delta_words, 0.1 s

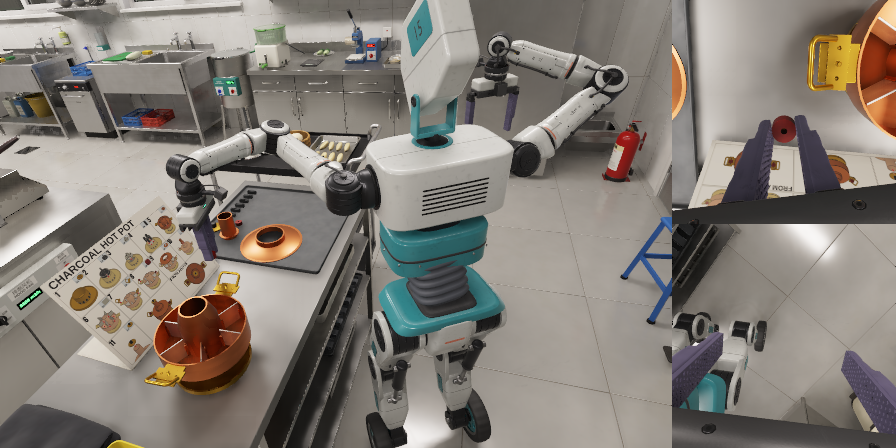R 451 530 1244, 0 100 0, 97 0 24, 128. L -403 666 867, -1 100 0, -9 0 -100, 24. Base. Camera 859, -5 57 82, 100 8 0

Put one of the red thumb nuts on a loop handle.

R right 0 L right 23 down 1 near 53 ccw 13 close 24 B500500500
